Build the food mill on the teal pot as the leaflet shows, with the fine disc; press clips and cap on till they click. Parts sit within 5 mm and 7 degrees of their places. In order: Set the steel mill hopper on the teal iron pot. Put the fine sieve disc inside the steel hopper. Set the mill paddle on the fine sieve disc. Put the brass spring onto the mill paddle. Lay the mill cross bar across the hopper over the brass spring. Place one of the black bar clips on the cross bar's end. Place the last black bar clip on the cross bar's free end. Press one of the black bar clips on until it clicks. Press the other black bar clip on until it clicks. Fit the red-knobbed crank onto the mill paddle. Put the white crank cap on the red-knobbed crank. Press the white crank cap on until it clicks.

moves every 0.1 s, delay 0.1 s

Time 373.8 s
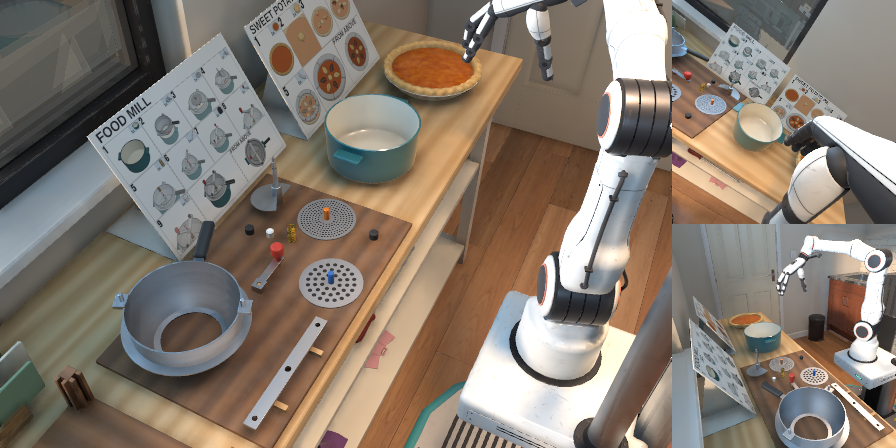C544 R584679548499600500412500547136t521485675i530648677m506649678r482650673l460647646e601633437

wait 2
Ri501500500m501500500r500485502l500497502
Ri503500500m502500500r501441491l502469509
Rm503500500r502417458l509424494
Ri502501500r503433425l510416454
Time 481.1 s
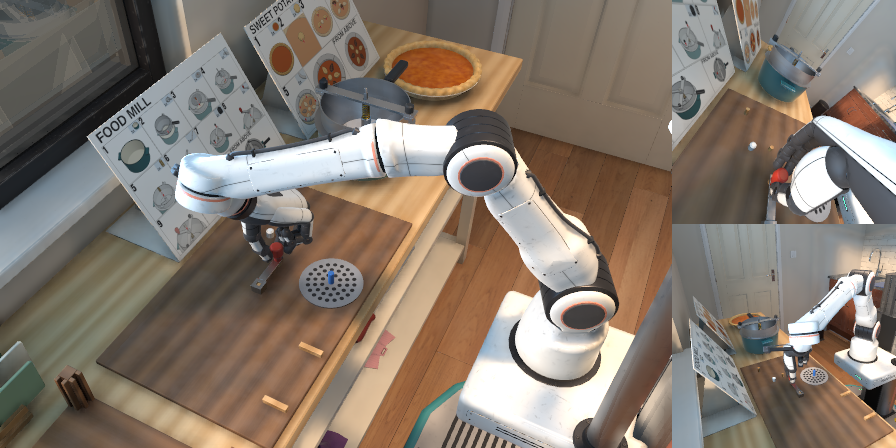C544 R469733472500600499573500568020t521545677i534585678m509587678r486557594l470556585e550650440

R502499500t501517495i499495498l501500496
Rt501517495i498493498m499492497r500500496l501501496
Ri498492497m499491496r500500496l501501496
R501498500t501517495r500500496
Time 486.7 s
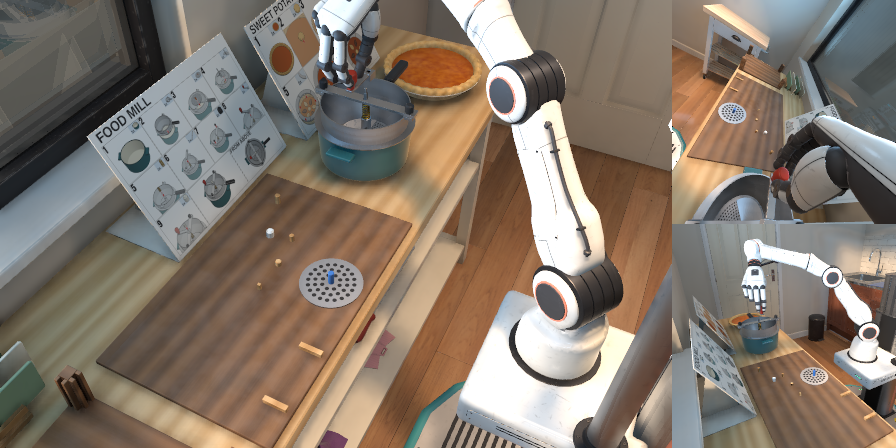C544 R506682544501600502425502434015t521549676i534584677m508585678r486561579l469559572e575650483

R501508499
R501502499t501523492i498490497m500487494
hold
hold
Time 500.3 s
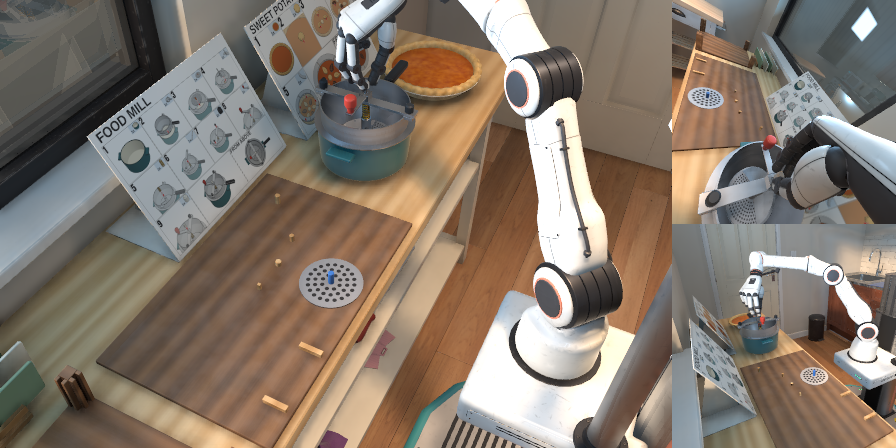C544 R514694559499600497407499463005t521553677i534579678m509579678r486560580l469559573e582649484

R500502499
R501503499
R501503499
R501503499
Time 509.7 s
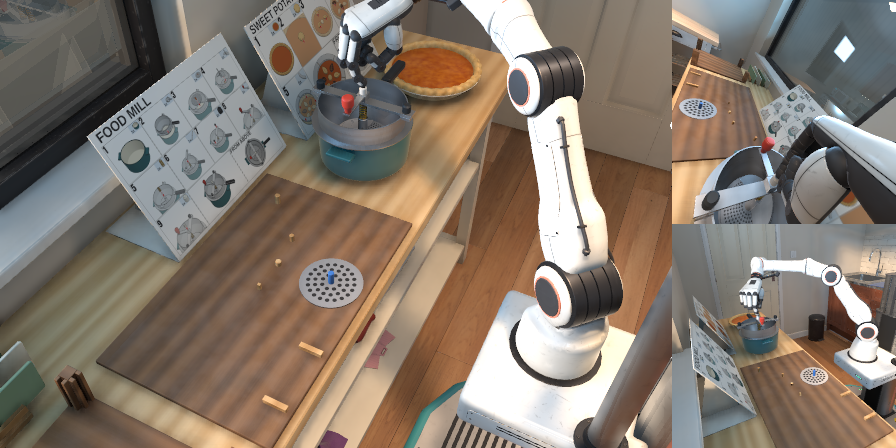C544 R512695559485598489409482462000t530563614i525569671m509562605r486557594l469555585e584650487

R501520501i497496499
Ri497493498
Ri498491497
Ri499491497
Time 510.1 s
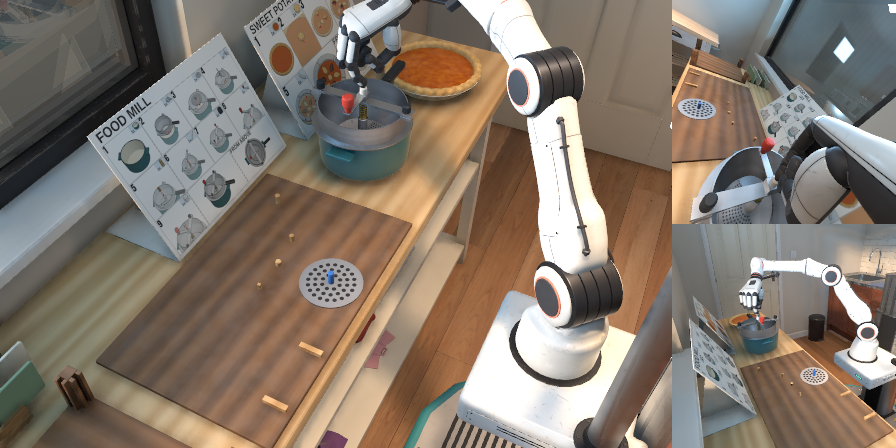C544 R511695558485598489409481462000t530563614i526565670m509562605r486557594l469555585e584650487

hold
Ri499492497
R505517502i496499500
R504511502
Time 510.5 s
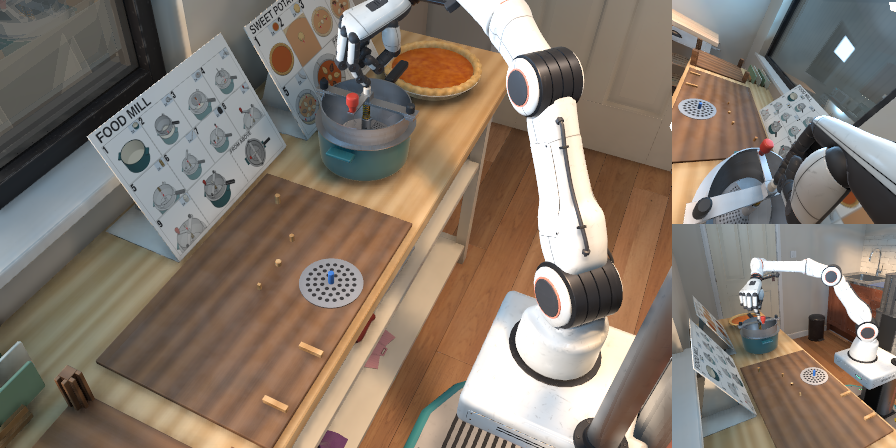C544 R511696558485598489409482462000t530563614i527558666m509562605r486557594l469555585e584651487

R504506502
R503500502
R502494501
R503488501
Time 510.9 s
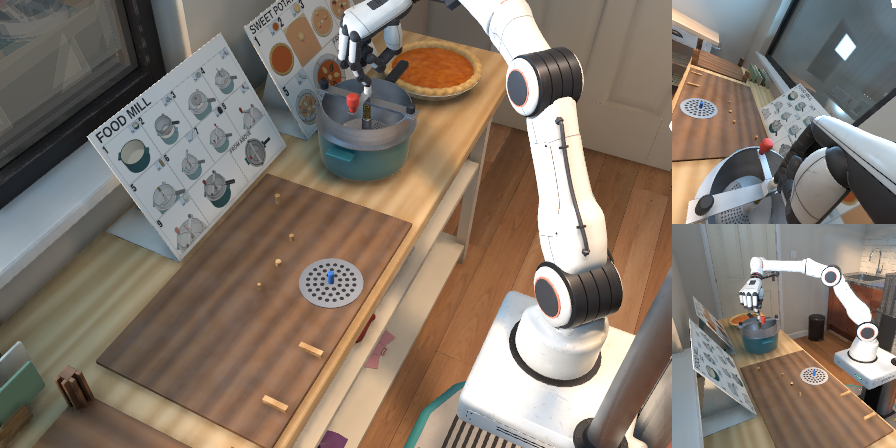C544 R513695559486598489409483463000t530563614i526561669m509562605r486557594l469555585e584651487

R505483501501500499500i495507503
R515488504502500497500i495508503
R525497508504500496500i495508503
R532511511505500494500i495504501
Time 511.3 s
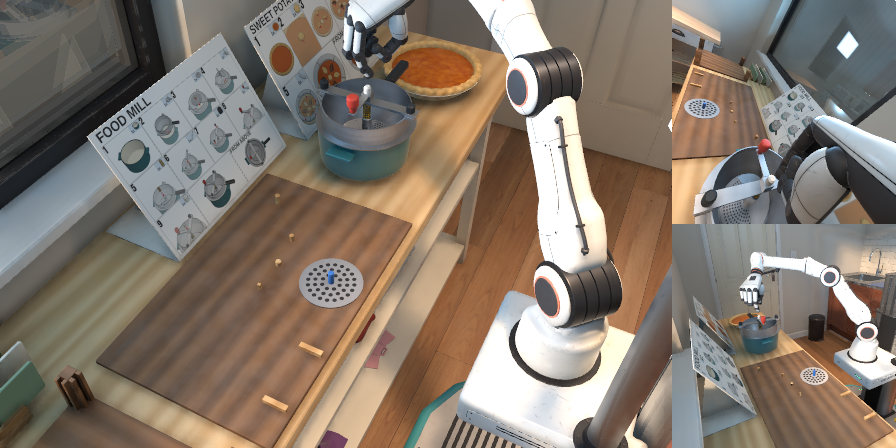C544 R517690561489599491408487462000t530563614i525569672m509562605r486557594l469555585e584652488

R533523510506499493500
R526531508505499494500
R518533505504500495500
R509528502
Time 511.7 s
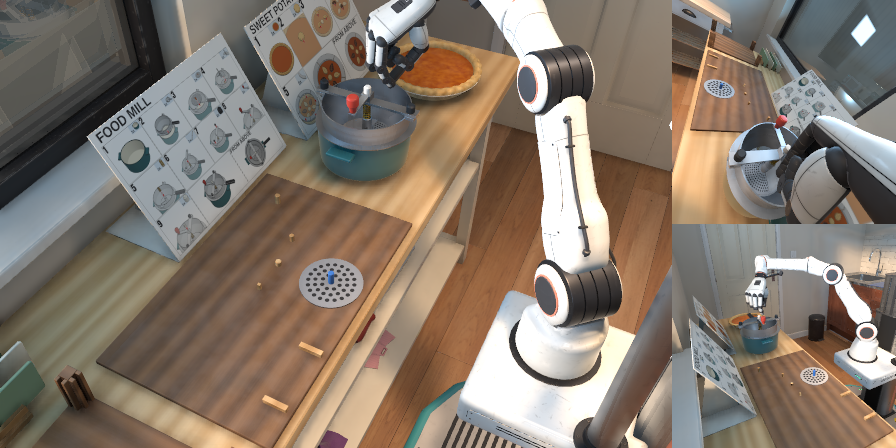C544 R530701566497600499408497461000t530563614i524572674m509562605r486557594l469555585e588649486

R503520500
R501510499
hold
R500499499
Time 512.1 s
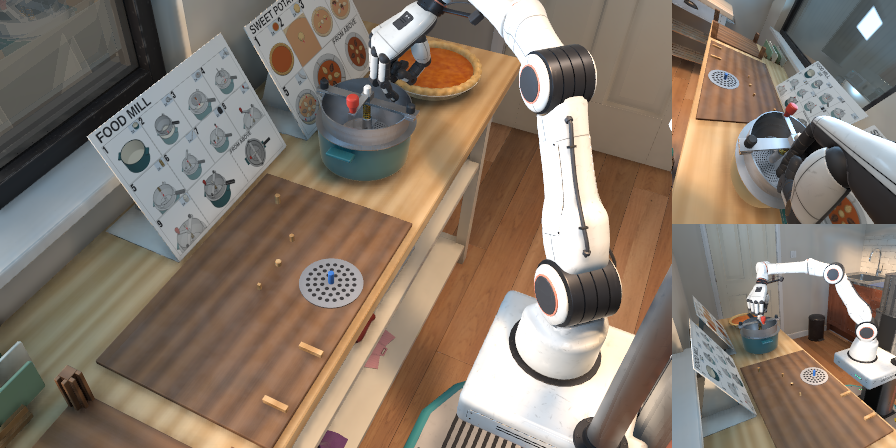C544 R531709566499600500408499461000t530563614i524572674m509562605r486557594l469555585e588648485

R500499499
R500498499
R501489498
R503482496500499500500
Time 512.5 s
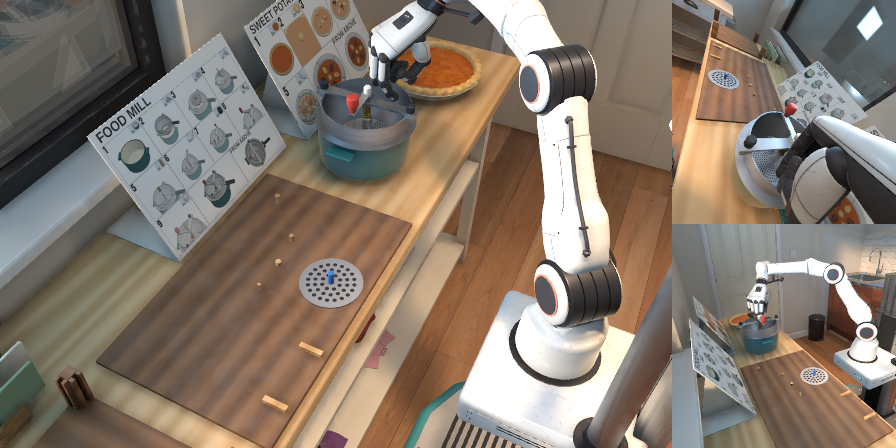C544 R531708566499600500408499461000t530563614i524572674m509562605r486557594l469555585e588648485

R511483488500494500500
R520490480500489499500
R526495474500487499500
R527497472499487500500
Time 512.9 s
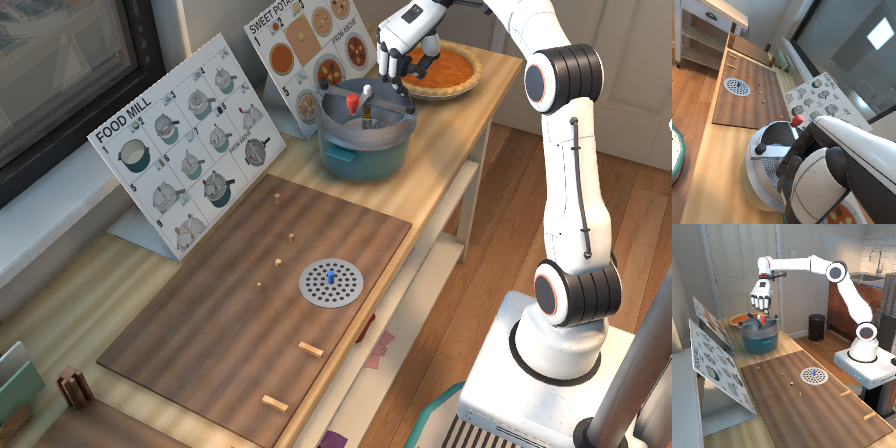C544 R537703560499600501413500451000t530563614i524572674m509562605r486557594l469555585e590647482

R524498473499487500500
R519499475499488499500
R508500478498491498500
R497500482498495499500
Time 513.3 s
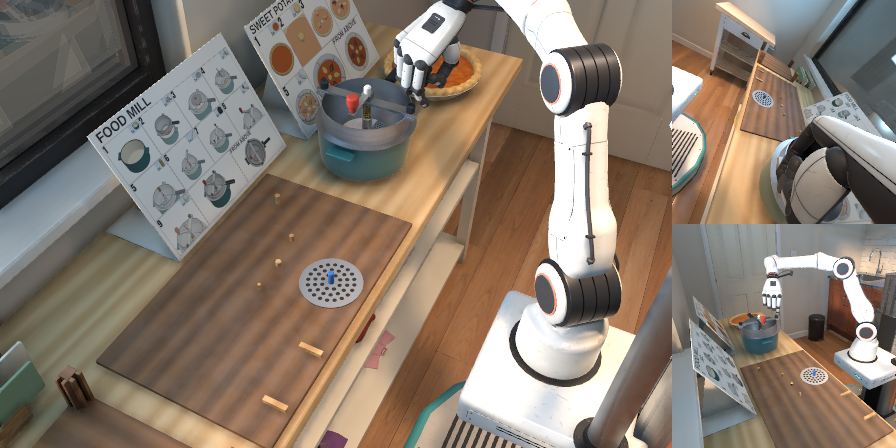C544 R546702550498600501423500437000t530563614i524572674m509562605r486557594l469555585e593642474

R492501488499497499500
R492500494499498499500
R494500498
R495499500
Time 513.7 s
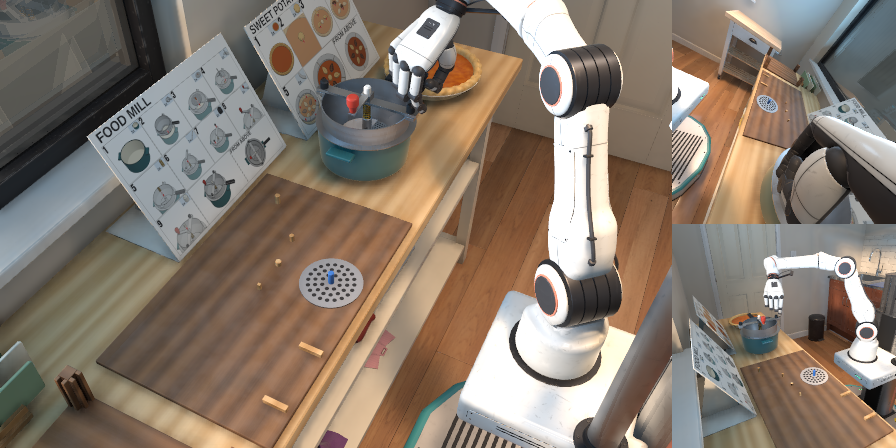C544 R543702545500600500426500433000t530563614i524572674m509562605r486557594l469555585e592641472

R496499501
R497500501
R498500500
Ri496500499
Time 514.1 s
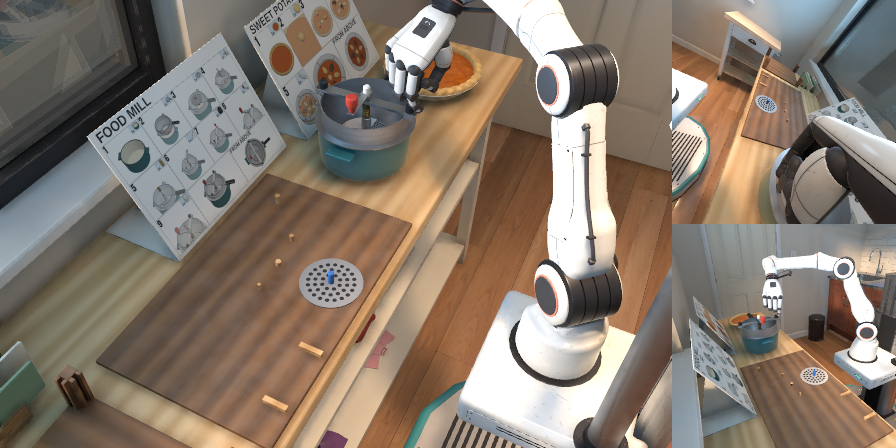C544 R542702546500600500426500433000t530563614i524571673m509562605r486557594l469555585e591642474

Ri496500499
Ri496498498
Ri497494498
R499499500i497491496
Ri496498499
Ri495504501
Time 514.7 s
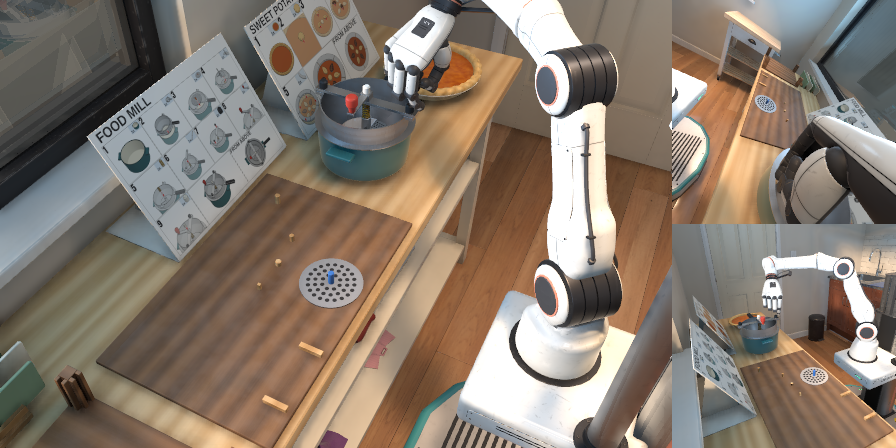C544 R541702546500600500426499433000t530563614i526565670m509562605r486557594l469555585e591642474

Ri495506502
R500499499i495504501
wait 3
Ri496499499
R501498498i497496498
R503493497i497493497
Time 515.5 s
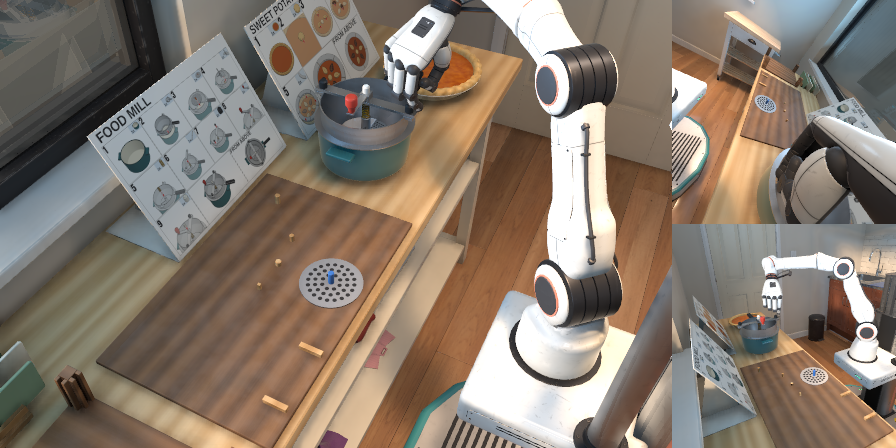C544 R541702546500600500425499433000t530563614i525569672m509562605r486557594l469555585e591642474

R505485497i496498499
R504476498i495504501
R505468495500501500500i495506502
R507464487500503500500
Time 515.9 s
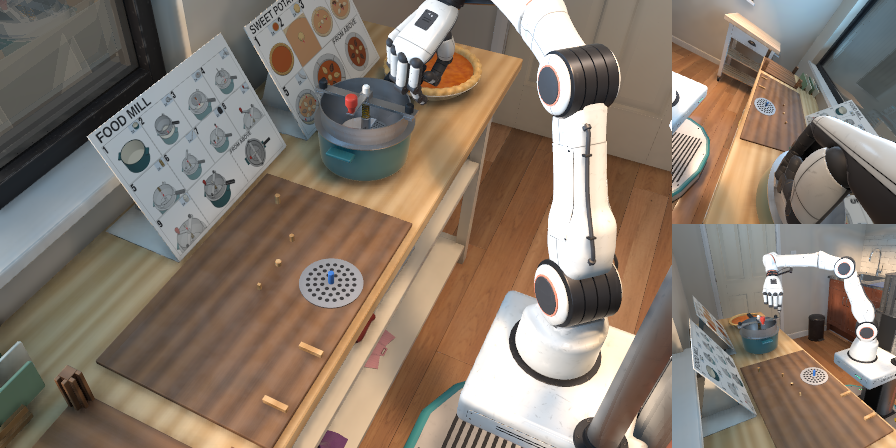C544 R542696545499600500426499433000t530563614i525568672m509562605r486557594l469555585e592641473

R510463479500506500500
R513466472500507500500
R512472472500507500500
R510478476500506500500
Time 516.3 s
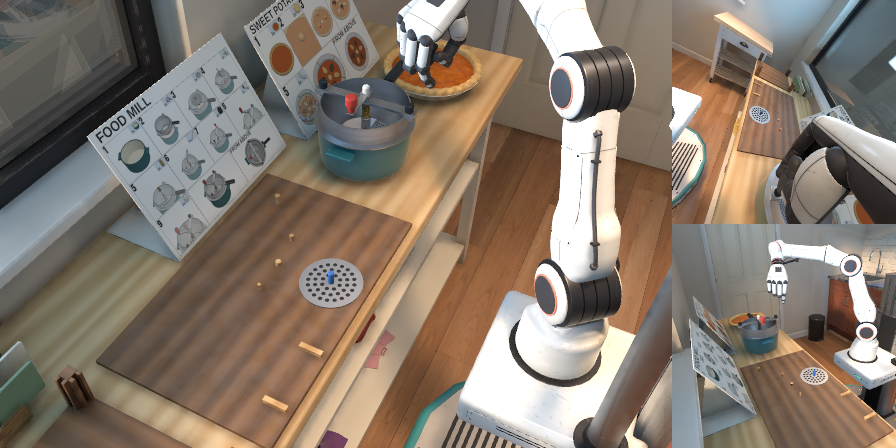C544 R546681538499600500421499439000t530563614i524572673m509562605r486557594l469555585e595638464

R507487485499504499500
R503495494
hold
R500500500
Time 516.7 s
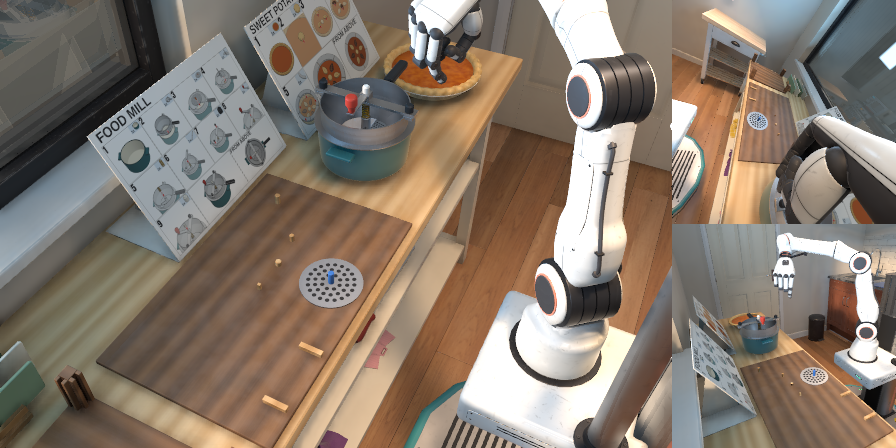C544 R549675531499600501417500444000t530563614i524572673m509562605r486557594l469555585e597635456

R500500499500500500500
hold
hold
Rt500500503i495508502m500500501
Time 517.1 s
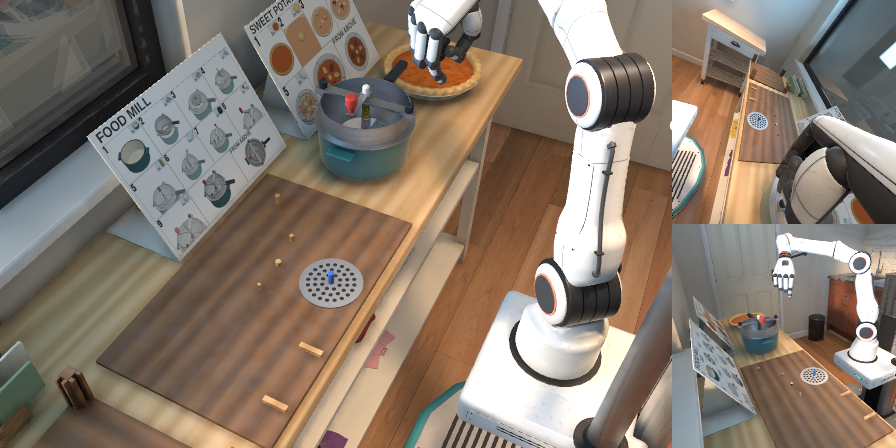C544 R549675531499600500417500444000t530563614i524572673m509562605r486557594l469555585e597635456

Rt499499521i494518504m500500515
Rt496477552i498550505m498520548
Rt493438557i500562500m498551564
Rt494430535i507551496m497577550l501500499
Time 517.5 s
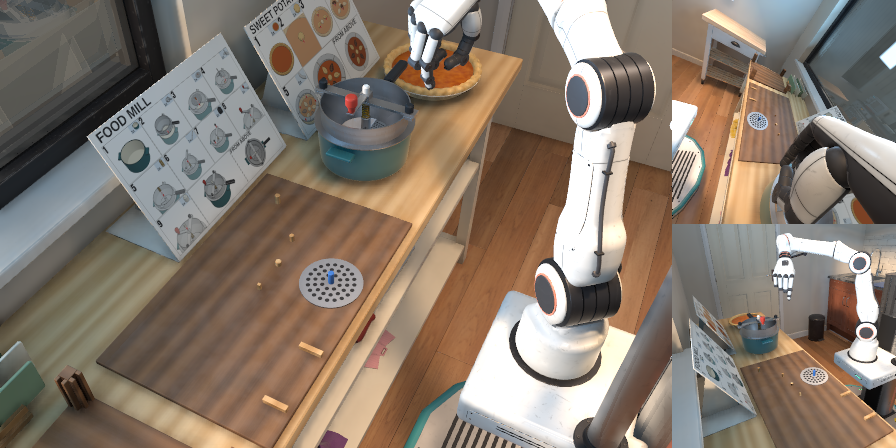C544 R549675531499600500417500444018t527551656i521609680m507572644r486557594l469555585e597635456

Rt496450507i507530494m500557520
Rt499478497i502509498m502529502
Ri503500500m503515499
Ri503497502
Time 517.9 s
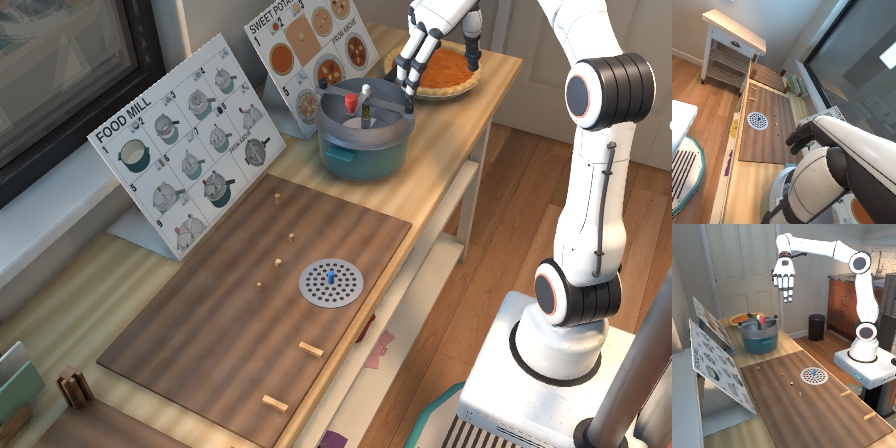C544 R549675531499600500417500444136t522486676i527649674m507641678r486557594l469555584e597635456

Ri503497502
Ri502498502m501501500
hold
Ri501500501
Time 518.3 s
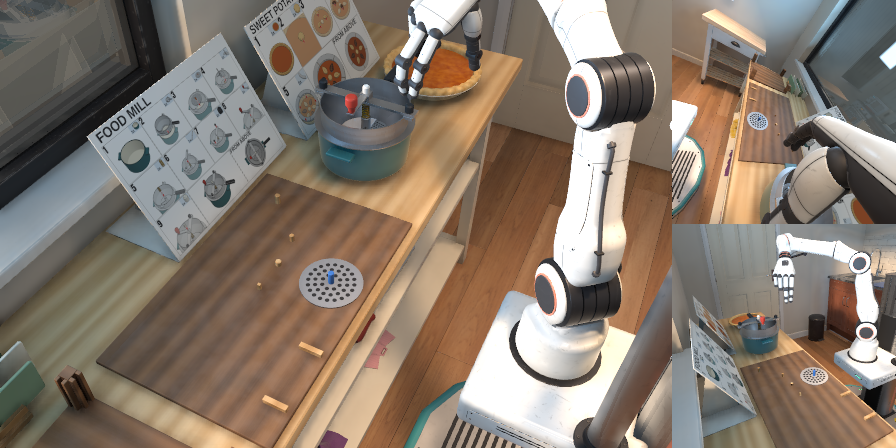C544 R549675531499600500417500444136t522485675i531646677m509649678r486557594l469555584e597635456

Ri501502500
Ri501503499
hold
Ri501501500
hold
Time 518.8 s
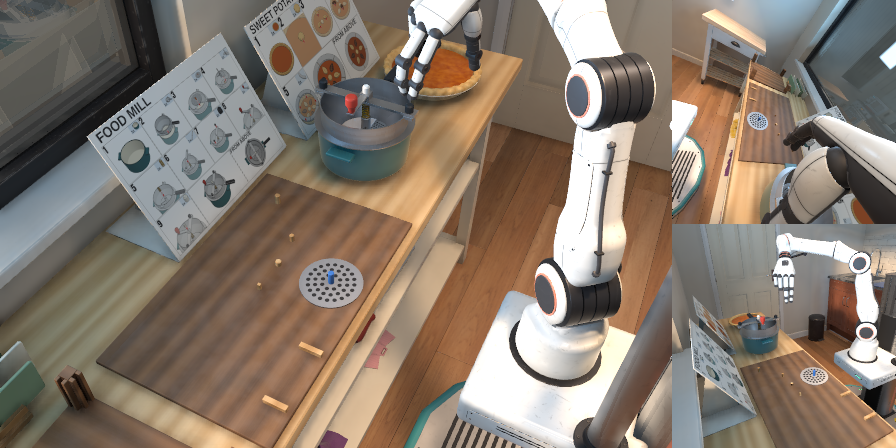C544 R549675531499600500417500444136t522485675i532648676m509649678r486557594l469555584e597635456

hold
hold
hold
hold
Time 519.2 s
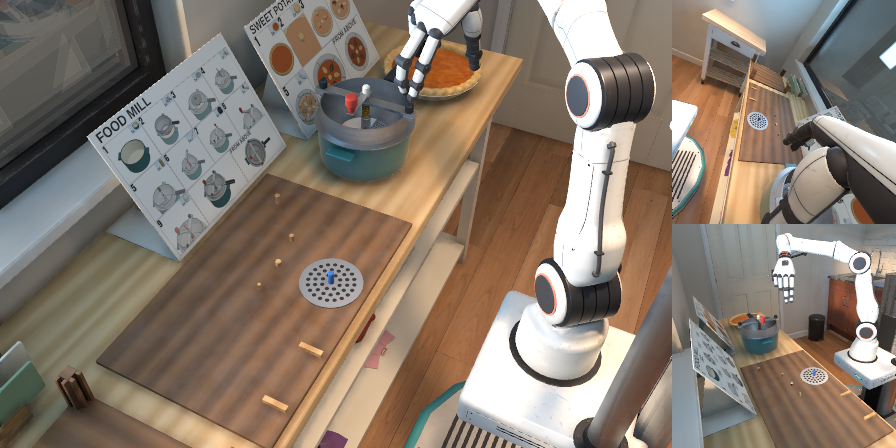C544 R549675531499600500417500444136t522485675i533649677m509649678r486557594l469555584e597635456

hold
hold
hold
hold
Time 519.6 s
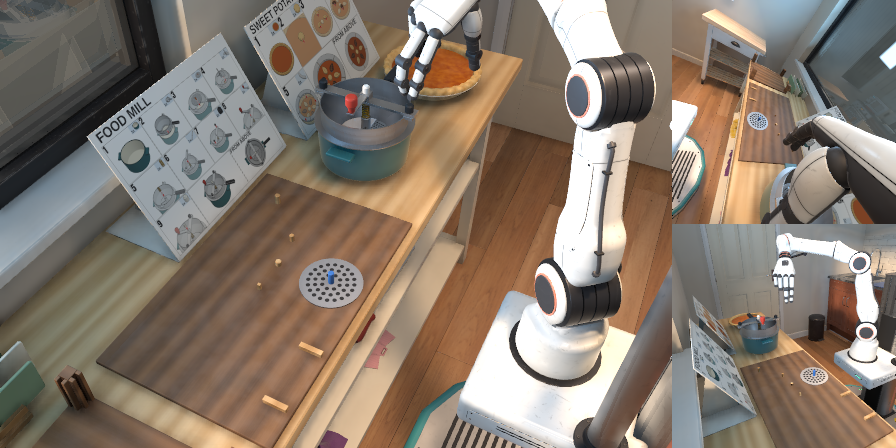C544 R549675531499600500417500444136t522485675i533649677m509649678r486557594l469555584e597635456

hold
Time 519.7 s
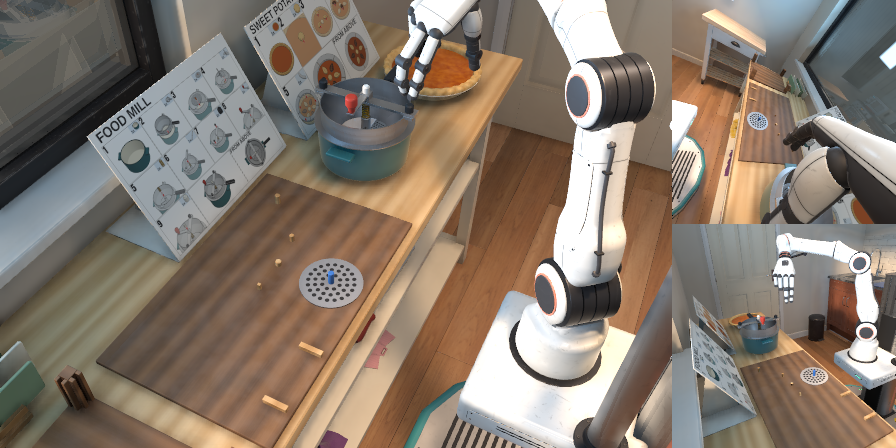C544 R549675531499600500417500444136t522485675i533649677m509649678r486557594l469555584e597635456

hold
hold
hold
hold
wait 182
done
